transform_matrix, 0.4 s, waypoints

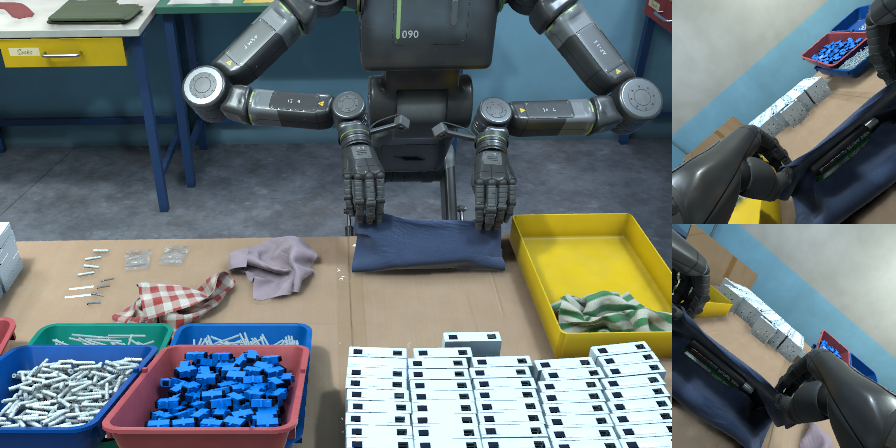R 414 -136 100, 42 6 -91, 90 12 42, 0, tips 15 43 123, 21 54 125, 4 53 124, -13 49 122, -27 52 109. L 428 67 89, 42 -6 -90, -90 13 -43, 0, tips 16 -45 121, 21 -59 125, 4 -57 124, -12 -55 122, -28 -57 109. Base. Camera 1562 -225 808, -85 1 -53, 2 100 -1
right matrix: -0.134 0.900 0.415 0.414 0.991 0.119 0.063 -0.136 0.007 0.420 -0.908 0.100; gripper: 0.000; thumb: 0.015 0.043 0.123; index: 0.021 0.054 0.125; middle: 0.004 0.053 0.124; ring: -0.013 0.049 0.122; little: -0.027 0.052 0.109
left matrix: -0.143 -0.895 0.422 0.428 -0.990 0.128 -0.063 0.067 0.002 -0.427 -0.904 0.089; gripper: 0.000; thumb: 0.016 -0.045 0.121; index: 0.021 -0.059 0.125; middle: 0.004 -0.057 0.124; ring: -0.012 -0.055 0.122; little: -0.028 -0.057 0.109
base: 0.000 0.000 0.000

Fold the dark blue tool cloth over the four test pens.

right matrix: -0.135 0.885 0.446 0.397 0.991 0.119 0.065 -0.137 0.004 0.450 -0.893 0.096; thumb: 0.017 0.057 0.118; index: 0.020 0.044 0.121; middle: 0.005 0.051 0.123
left matrix: -0.143 -0.877 0.458 0.414 -0.990 0.129 -0.063 0.067 -0.004 -0.462 -0.887 0.088; thumb: 0.016 -0.053 0.118; index: 0.020 -0.050 0.122; little: -0.027 -0.058 0.109
